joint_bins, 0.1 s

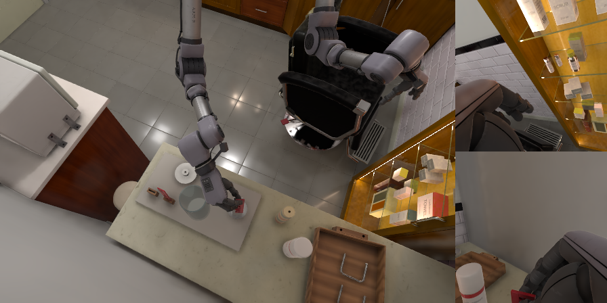R joints 23 15 82 36 -47 23, 677 -310 270, 37 55 -75, 92 -34 20, 0, tips 15 39 124, 21 54 126, 5 53 125, -12 43 56, -28 40 50. L joints 37 -12 88 -49 -112 72, 557 285 379, 11 -5 -99, -5 -100 5, 96, tips 15 12 123, 26 -105 124, 5 -106 125, -16 -106 122, -40 -102 103. Torso joints 680. Base. Camera 829 -397 1054, -37 13 -92, 33 94 0

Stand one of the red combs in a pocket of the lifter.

130 128 127 125 122 131 0 128 128 128 128 128 128 128 128 128 128 128 128 128 128 128 128 128 128 128 128 128 255 128 128 128 128 128 128 128 128 128 128 128 128 128 128 128 128 128 128 128
